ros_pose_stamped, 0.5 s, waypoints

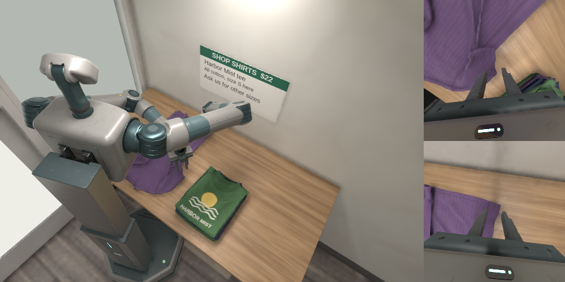R 648 -319 62, 23 3 -97, -32 -94 -11, 42. L 298 -244 77, 0 0 -100, 59 -81 0, 43. Base. Camera -431 -571 1319, 61 13 -78, 26 -97 4
right_pose: {position: {x: 0.6481, y: -0.3185, z: 0.0616}, orientation: {x: -0.979, y: 0.168, z: -0.113, w: 0.036}}
right_gripper: {position: 0.0421}
left_pose: {position: {x: 0.2984, y: -0.2435, z: 0.0771}, orientation: {x: 0.951, y: 0.310, z: 0.000, w: 0.002}}
left_gripper: {position: 0.0433}
base: {forward: 0.0000, left: 0.0000, turn_left: 0.000}

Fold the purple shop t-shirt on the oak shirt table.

right_pose: {position: {x: 0.6461, y: -0.3273, z: 0.0167}, orientation: {x: -0.980, y: 0.168, z: -0.103, w: 0.036}}
left_pose: {position: {x: 0.2976, y: -0.2429, z: 0.0158}, orientation: {x: 0.948, y: 0.307, z: -0.078, w: -0.016}}
base: {forward: 0.0000, left: 0.0001, turn_left: 0.000}
